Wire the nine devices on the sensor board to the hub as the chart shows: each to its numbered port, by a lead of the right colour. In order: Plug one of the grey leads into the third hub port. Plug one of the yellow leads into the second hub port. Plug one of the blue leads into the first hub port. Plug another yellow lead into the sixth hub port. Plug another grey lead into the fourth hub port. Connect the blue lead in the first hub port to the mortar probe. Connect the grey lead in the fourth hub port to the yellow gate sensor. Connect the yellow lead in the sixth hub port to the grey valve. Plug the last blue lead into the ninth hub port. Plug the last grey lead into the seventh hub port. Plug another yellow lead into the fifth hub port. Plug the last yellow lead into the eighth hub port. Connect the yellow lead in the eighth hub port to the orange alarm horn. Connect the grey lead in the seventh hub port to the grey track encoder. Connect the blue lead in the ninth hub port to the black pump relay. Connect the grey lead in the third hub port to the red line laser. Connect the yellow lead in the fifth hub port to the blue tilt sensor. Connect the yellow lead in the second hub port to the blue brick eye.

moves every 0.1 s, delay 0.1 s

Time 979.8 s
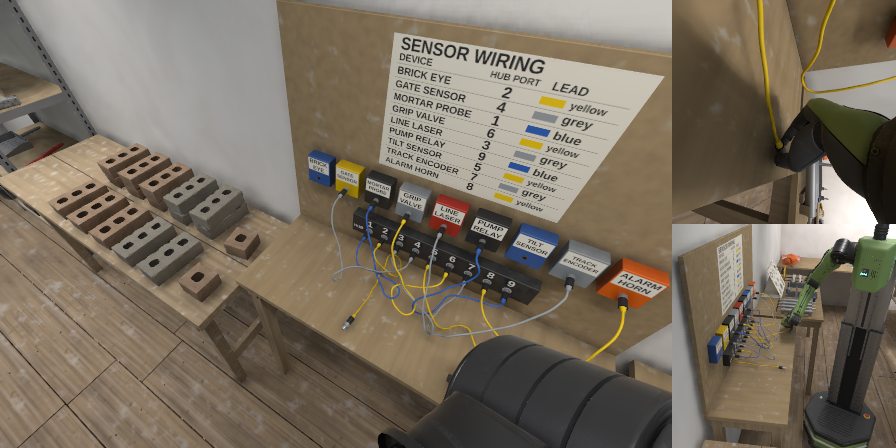C546 R607697286537572440586498551004t514534625i515562627m506544574r490540566e595611255 E466546

Rt502506498i502490497
Rt502516494i503480492m500500497r500500498
Rt504525489i506471486r500500497
Rt503526488i506469485m500500497
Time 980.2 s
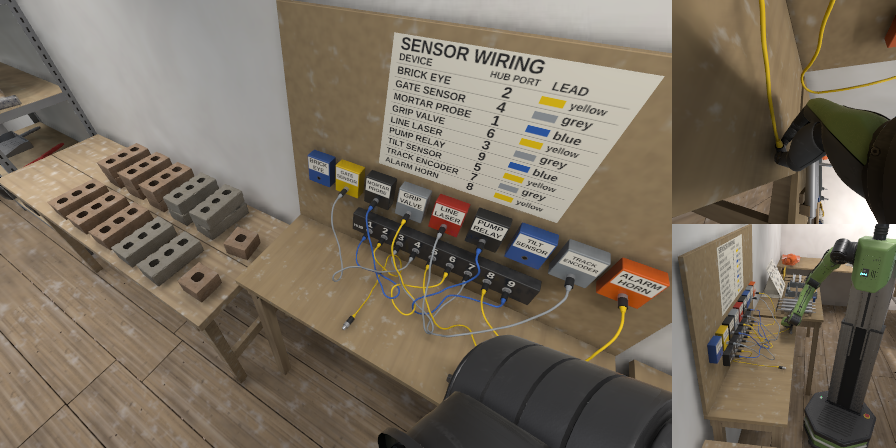C546 R607697286537572440586498551002t515535624i515561626m506544573r490540565e595611255 E466546

R499502499t503526489m500500497r500500497
R499498499m500500497r500500497
R498493499501499500500m500500497
R499489499501499499500t503523490i505473488m500500497r500500497
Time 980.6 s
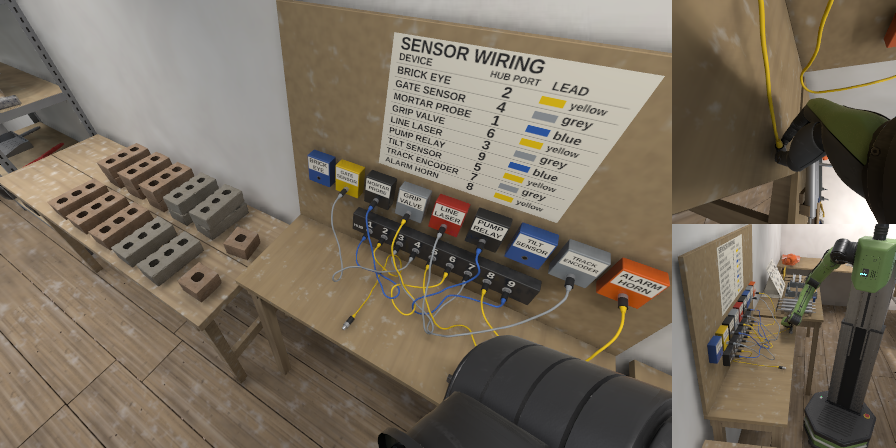C546 R607695286537572441586497551001t514536624i516560626m506544569r490540561e596610254 E466546

R499487499500499498500t502515495i503481493m500500497
R499488500500499498500t502512497i502485495m500500497r500501497
R500490500500499499500t502512496m500500497
R500494500500499499500m500500497r500501498
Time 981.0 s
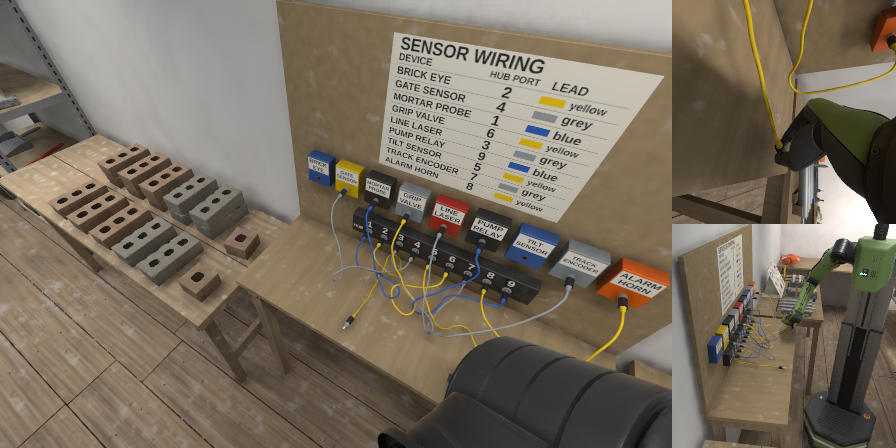C546 R607691286540571442585495552003t514534624i516560626m506544566r490541558e597608254 E466546

Rt502514495m500501498r500501499
hold
Rm500501499r500501499
hold
hold
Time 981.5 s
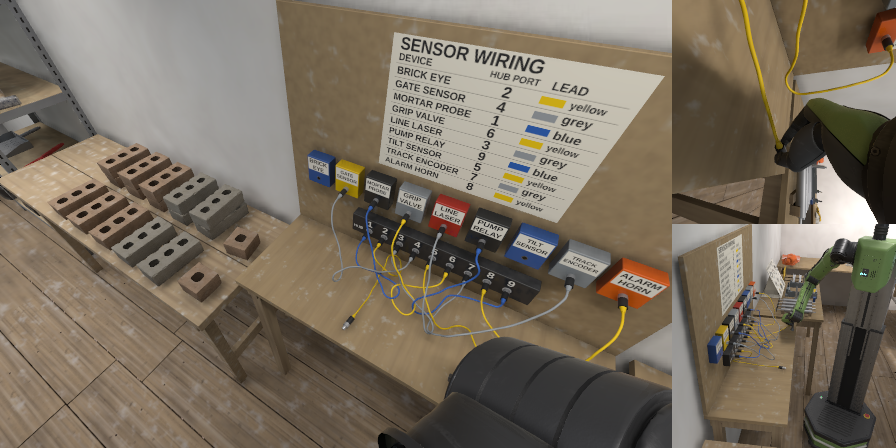C546 R607690286540571442585495553003t514534624i516560626m506545563r490542556e598607254 E466546

hold
hold
R499500500
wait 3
R495497505500497502500t503517495i503483494r500501500
R489494511500493504500t503517494
R484490515499490506500t503518494i503482493
